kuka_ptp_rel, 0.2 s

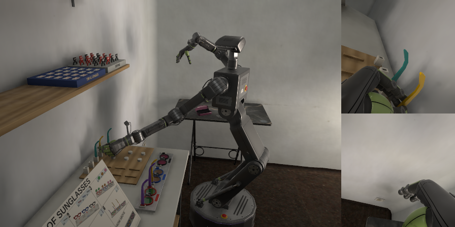R joints 118 43 -77 100 -95 98 -124, 481 -178 452, 0 0 -100, 100 0 0, 96, tips 15 -12 123, 21 106 124, 4 106 125, -13 107 122, -28 104 102. L joints 48 15 83 49 32 -7 -3, 535 737 64, 89 34 -31, 36 -93 -1, 2, tips 15 -36 125, 24 -53 126, 6 -53 126, -10 -40 66, -21 -39 59. Torso joints 454. Base. Camera -491 1716 782, 47 -81 -34, -86 -50 1

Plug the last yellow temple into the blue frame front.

L: GRIP(0.0)
L: SET_thumb({thumb_x 4.9, thumb_y -29.9, thumb_z -16.6})
L: SET_index({index_x -2.8, index_y 14.2, index_z -7.6})
L: SET_middle({middle_x -1.8, middle_y 13.6, middle_z -8.5})
L: SET_ring({ring_x 0.1, ring_y -0.1, ring_z -3.0})
L: SET_little({little_x 0.6, little_y 0.1, little_z -3.1})
